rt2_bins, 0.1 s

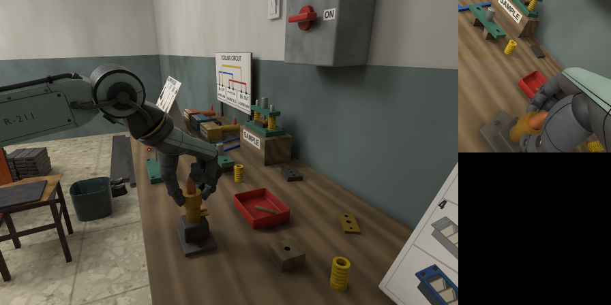R 500 261 113, 0 0 -100, 80 60 0, 32, tips 20 30 148, 31 81 150, 8 81 149, -13 52 68. Camera 562 -252 396, 4 93 -35, 100 -5 -3

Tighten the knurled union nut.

0 128 128 127 128 128 108 216 128 128 128 128 128 128 128 128 128 128 128 128
